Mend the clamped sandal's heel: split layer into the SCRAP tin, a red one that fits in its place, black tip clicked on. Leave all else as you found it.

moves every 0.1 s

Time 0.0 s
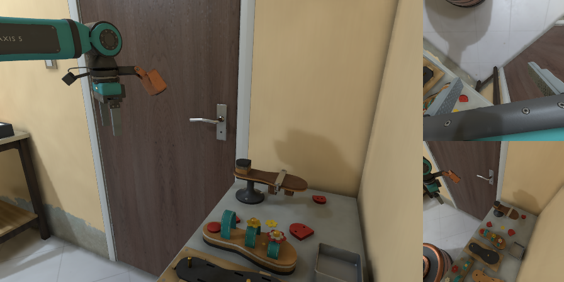C517 R428547425500600500443500582110

R500499499500500500496
R508502502502503498500
R521506507504507494496
R535511512506512491500
R545514516507515488496
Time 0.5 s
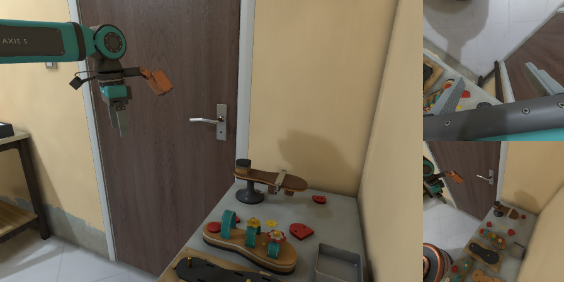C517 R435549427506600504450500586097

R551516518507517486500
R554517519507518485496
R555517519506518484500
R556517518506518483495
R556517518505518483500
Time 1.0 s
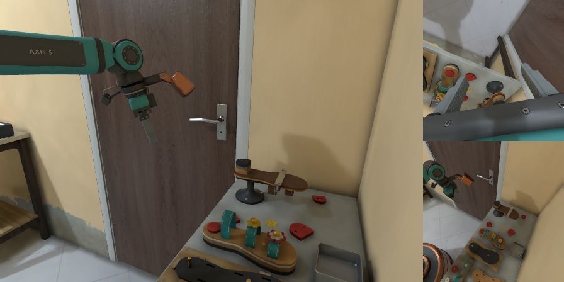C517 R456557435527596508472500596089

R556517517504518483496
R556516517503518483500
R555516517503518482495
R555516517502518482500
R555515516501518482496
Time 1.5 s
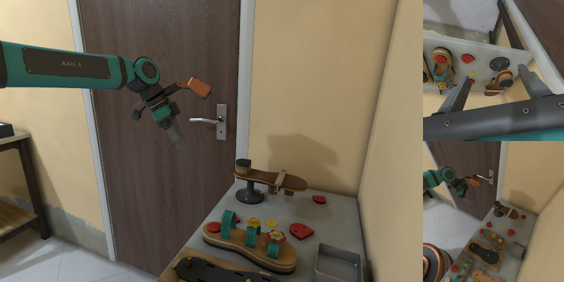C517 R478563442549587502496500600075

R555515516500518482500
R555515515499518482496
R554515515498519482500
R554515515497519483495
R553515515497518483500
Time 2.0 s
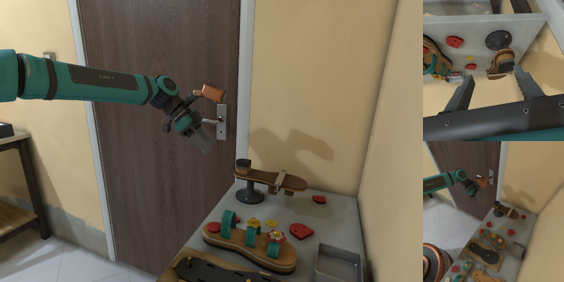C517 R500570448566574485522500598067

R552514514496518483497
R549513512495517484500
R545512511495515486500
R534509508496512489500
hold
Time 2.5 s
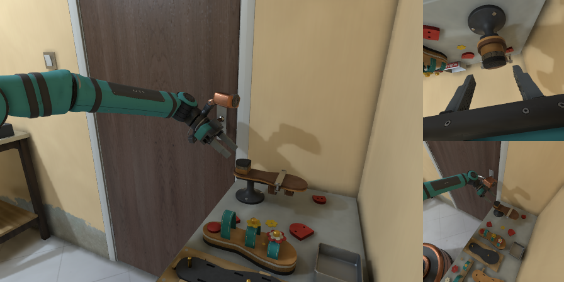C517 R518575453573559467541500591064

hold
R502499500
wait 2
R500499499
hold
R500498498
R499497497
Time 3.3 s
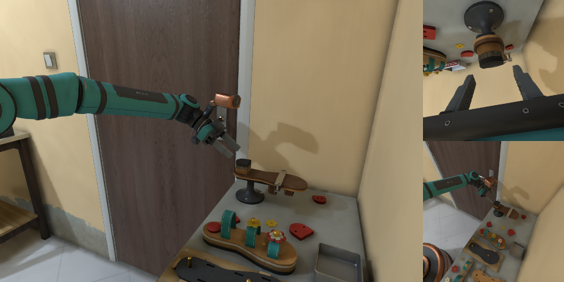C517 R519575453574557465543500590064

hold
hold
hold
hold
R509505494
R518512490
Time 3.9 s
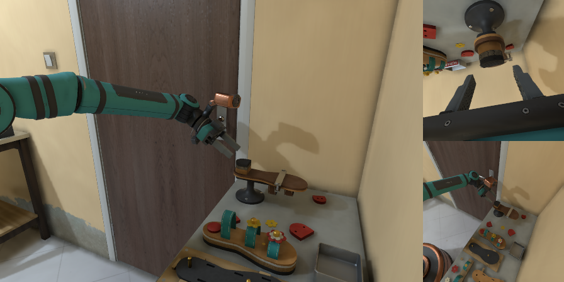C517 R519575452574557465543500590064

R523517487
R523516487
R516511490
R510506494
hold
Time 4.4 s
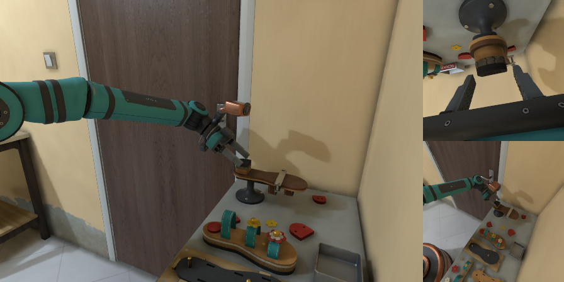C517 R527581449574558465543500590064

hold
hold
R500499498500500500472
hold
hold
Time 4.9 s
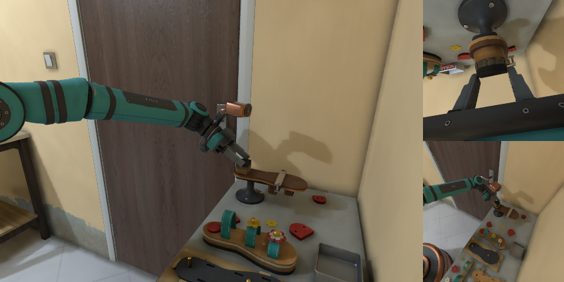C517 R527581448574557465543500590047

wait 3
R500494499
R500488499
R500483499
R499479499
R500487499
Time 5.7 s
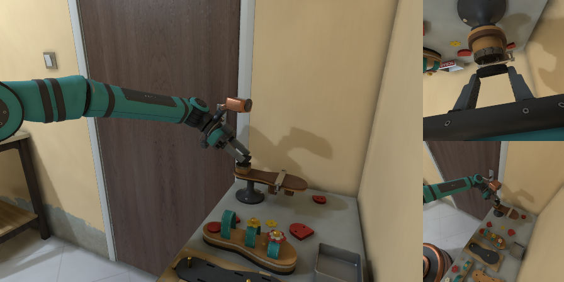C517 R527577448574558465543500590047

hold
hold
hold
R499498499
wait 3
R514495492
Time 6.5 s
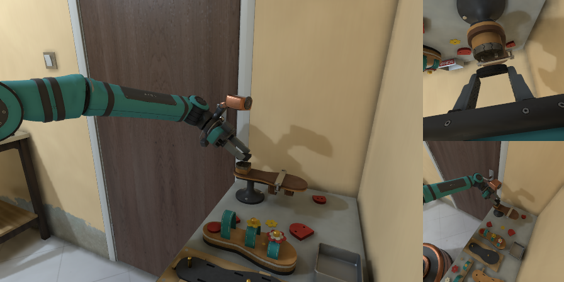C517 R527576448574557465543500590047

R529495485
R542506479
R545521478
R535532482
R522534488
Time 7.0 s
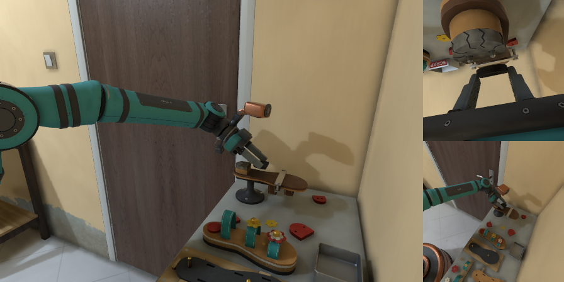C517 R542582441574558465543500590047

R510526494
R503516497500500499517
hold
R500502499500500500500
hold
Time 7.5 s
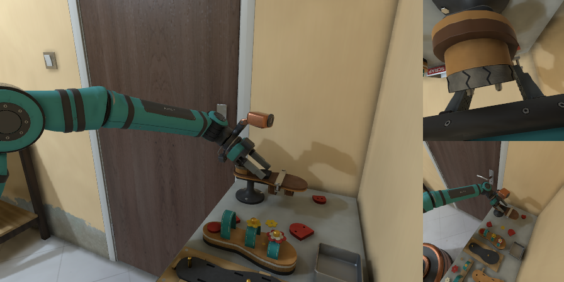C517 R543588440574557465543500590064

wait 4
R499499500
hold
hold
R489494504
R478489509
R466486515
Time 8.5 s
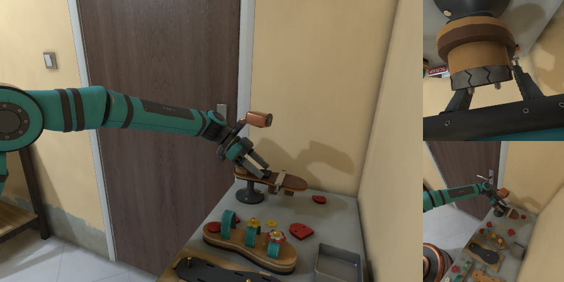C517 R541587442574557465543500590064

R459487518
R463490516
R470494513
R481496507500500501500
R489499504
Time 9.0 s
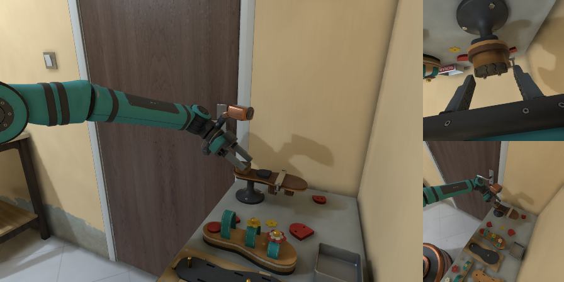C517 R528584448574557465543500590064

hold
R498500500
hold
R499499499500500500472
hold
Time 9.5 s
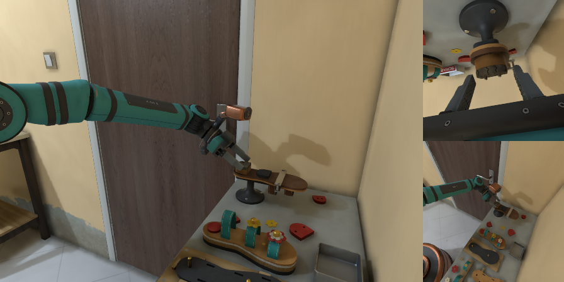C517 R527584448574558465543500590058

hold
hold
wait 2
R500486498
R502476496
R508473483501501501500
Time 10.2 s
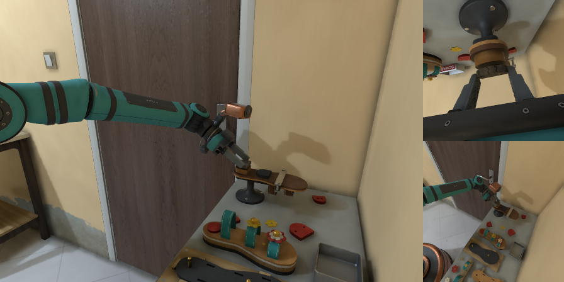C517 R527582448574558465543500590047

R515480467501502502500
R523491451501503503500
R527499441502504503500
R529506435502505503500
R530511433502505503500
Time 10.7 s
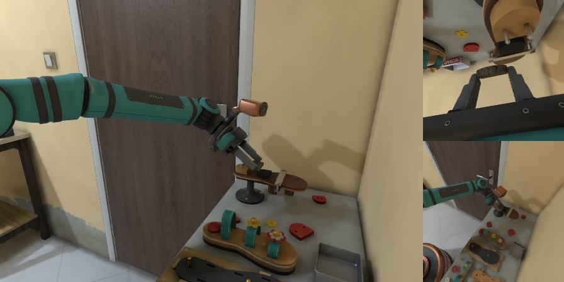C517 R535578431570561463546500589047

R530515434502505504500
R531517435502504504500
R530518435502504504500
R530519435502504504500
R529520435502505504500
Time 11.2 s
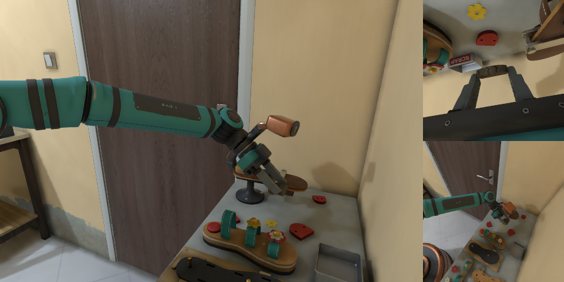C517 R548585406564566461551500586047

R530520435502505503500
R530520435502505503500
R529520435502504503500
R529519436502504504500
R528518438503504503500
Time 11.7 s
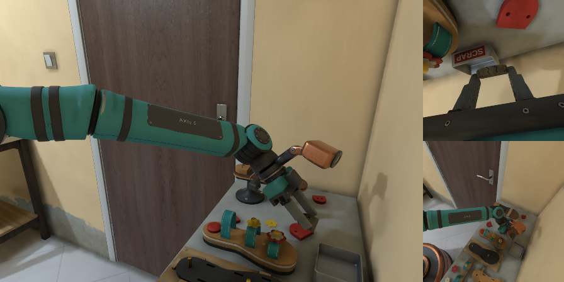C517 R560594380558570460557501582047

R525516444502504503500
R521513453502503502500
R514508468
R507504483
R502500494500501500500
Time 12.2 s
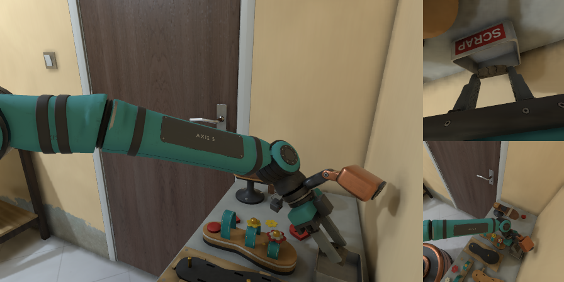C517 R568599363555573459560500580047

hold
R499498500
hold
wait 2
R498498501
hold
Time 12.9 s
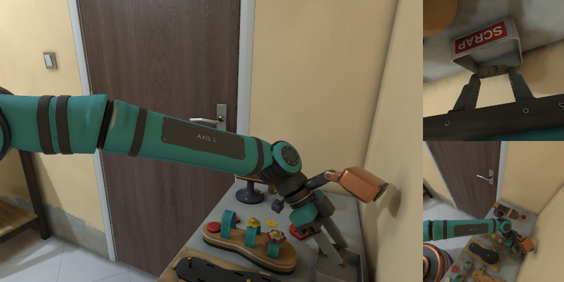C517 R568599363554573459560500580047

hold
R497508501
R497518500
R497524500
R498522500
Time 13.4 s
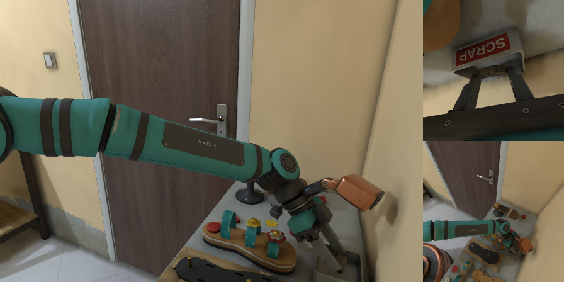C517 R567605363554573459560500580047

R498515500
R498508500500500500510
R498503500500500500506
hold
R499500500
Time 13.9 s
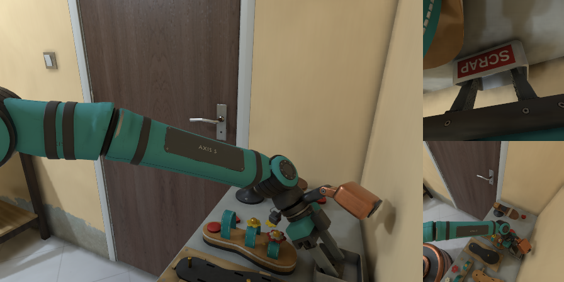C517 R567608363554573459560500580053

hold
hold
hold
R499483500
R497468502
R489455508500496499500
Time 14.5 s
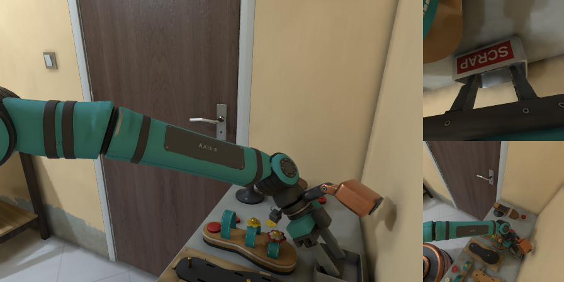C517 R567605363554573459560501580053

R478452517500491499503
R464457527500485499500
R453463535499481498500
R446469541499478498500
R443473544499477498504
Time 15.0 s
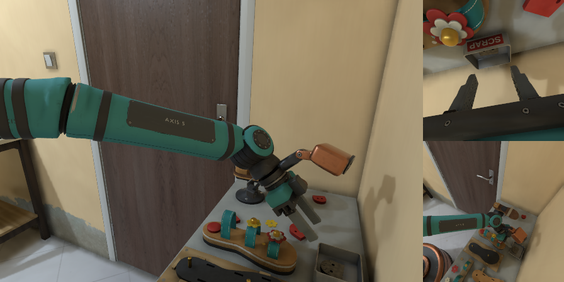C517 R554589373562572469544500590056

R441479545500476498500
R440483546500476498500
R438489546500476498500
R437493547500476498505
R437497547500476498500
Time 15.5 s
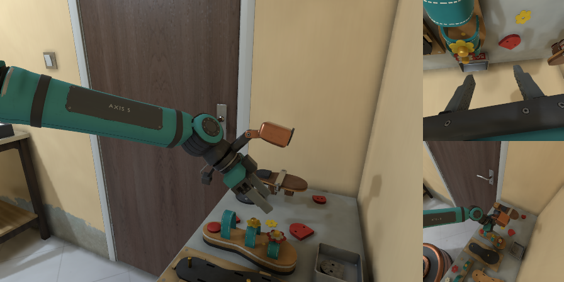C517 R531583391571570490513501599065

R438501546501476498500
R443510543501475498500
R450521539501474498504
R461535531501474498500
R471546524501475498500
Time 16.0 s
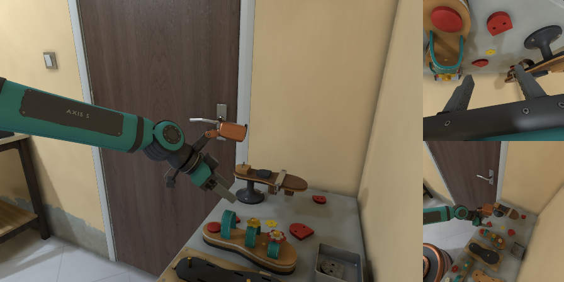C517 R510588408573567514480501598069

R482547515502479499500
R490543508502483499500
R496529503
R498515501
R499505500500498500500
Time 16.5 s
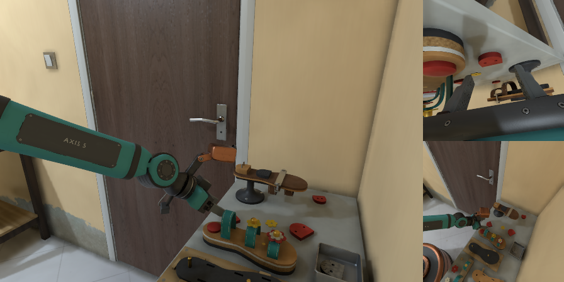C517 R506603412569566530460500591069

hold
hold
R499499500
R500500500
R507507504
R515514507
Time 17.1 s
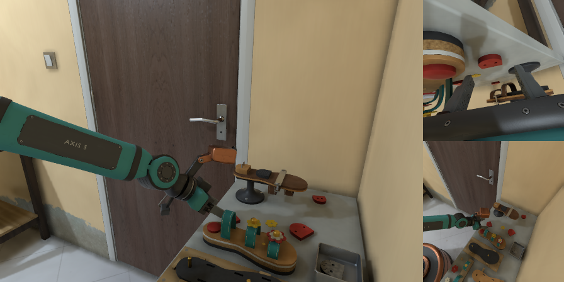C517 R506604412569566531459500591069

R520519509
R520519509
R514513507
R509508504
hold
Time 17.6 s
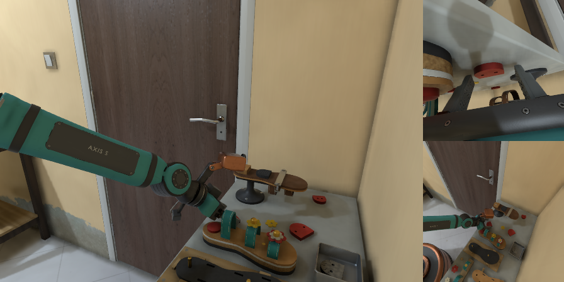C517 R513611415568566531459500591069

hold
hold
R499499500500500499467
hold
hold
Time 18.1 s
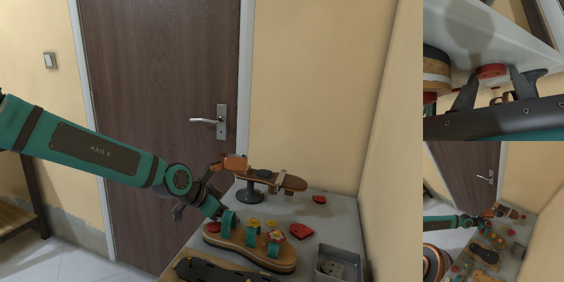C517 R513611415569566531459500591047

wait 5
R500499499
hold
hold
hold
R501485501500501500500
R502471504500504500500
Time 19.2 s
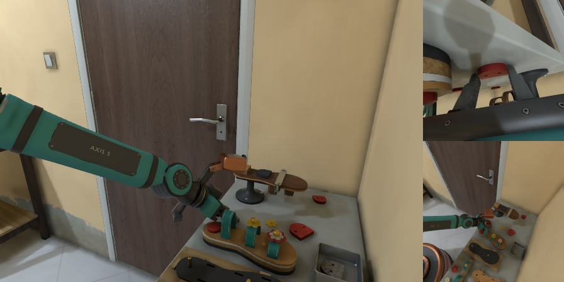C517 R514611415569566530459500591047

R504458510500509500500
R506453515500516500500
R509451520500520500500
R510450522500523499500
R510451524500524499500
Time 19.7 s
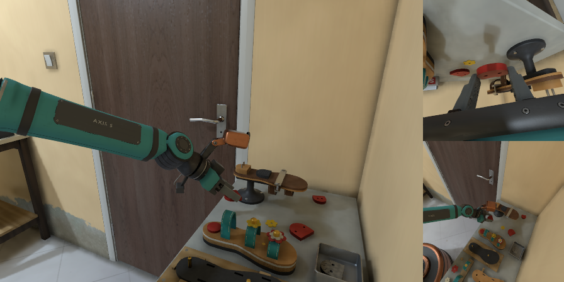C517 R516594421573566517478500597047

R510453525500525499500
R511457527500525499500
R511463529500525499500
R512472533500525499500
R513480536500525499500
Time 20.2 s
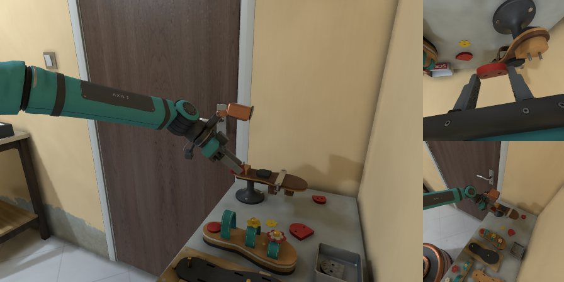C517 R521578432575566492511500599047

R513489539500524500500
R514496540500523500500
R511503535500519500500
R508508527500515500500
R505507516
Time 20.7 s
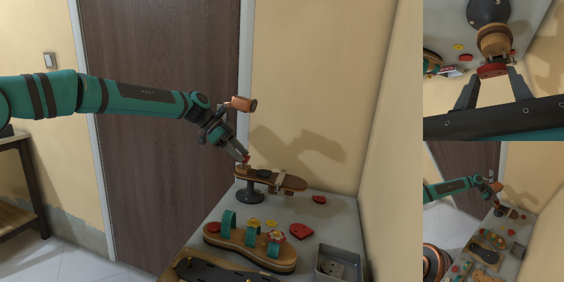C517 R526577446569566471539500592047

hold
hold
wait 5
R500499499
hold
hold
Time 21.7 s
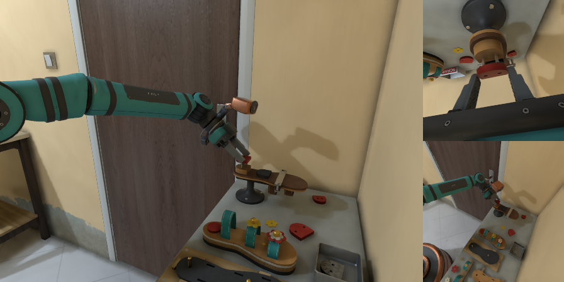C517 R527579448568566468543500590047

R500503499499501499500
R500507499
R500512499
R499513499
R499512499
